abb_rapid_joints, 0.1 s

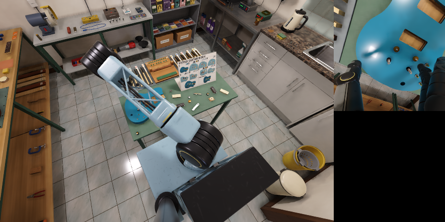R joints -26 71 -23 89 44 32 136, 748 113 95, -2 -1 -100, -92 -38 3, 152, tips 0 -90 177, 30 122 159, 0 90 179, -30 124 157. Torso joints 824. Camera -2 172 1118, 43 -23 -87, -48 -88 0
MoveAbsJ [-25.6,70.5,-22.9,88.6,43.6,31.6,135.6], vmax, fine, tool0;
g_MoveTo 152.3;
Set_thumb [0.0,-89.8,177.4];
Set_index [30.3,122.2,159.2];
Set_middle [0.0,89.8,178.7];
Set_ring [-30.3,124.3,157.1];
Set_torso [824.0];

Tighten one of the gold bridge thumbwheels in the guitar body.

MoveAbsJ [-25.6,70.3,-22.9,88.8,43.5,31.6,135.4], vmax, fine, tool0;
Set_thumb [0.0,-92.5,176.3];
Set_index [30.3,125.5,156.0];
Set_middle [0.0,89.8,178.8];
Set_ring [-30.3,124.3,157.7];
